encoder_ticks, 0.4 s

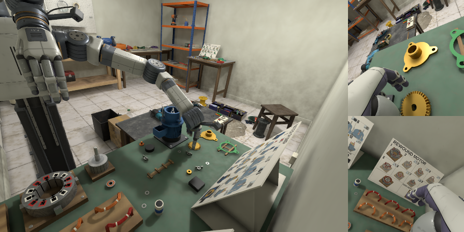R joints 141 -2 -111 104 -81 66 -79, 440 116 387, 0 0 -100, 100 0 0, 96, tips 15 -12 123, 21 106 124, 4 106 125, -13 107 122, -28 104 102. L joints 55 61 -75 64 54 -94 134, 467 618 34, 0 0 -100, 61 -79 0, 78, tips 15 0 125, 23 -94 126, 6 -93 125, -10 -40 66, -22 -39 60. Torso joints 707. Base. Camera 920 115 537, -69 54 -48, 59 81 6
3655,2021,781,3227,1131,2795,1154,96,15,-12,123,21,106,124,4,106,125,-13,107,122,-28,104,102,2674,2744,1199,2771,2663,980,3570,78,15,0,125,23,-94,126,6,-93,125,-10,-40,66,-22,-39,60,707,0,0,2048

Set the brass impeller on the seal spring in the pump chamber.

3655,2021,781,3227,1131,2794,1154,96,15,-12,123,21,106,124,4,106,125,-13,107,122,-28,104,102,2669,2735,1198,2755,2660,989,3567,78,15,0,125,23,-94,126,6,-93,125,-10,-40,66,-21,-39,60,706,0,0,2048
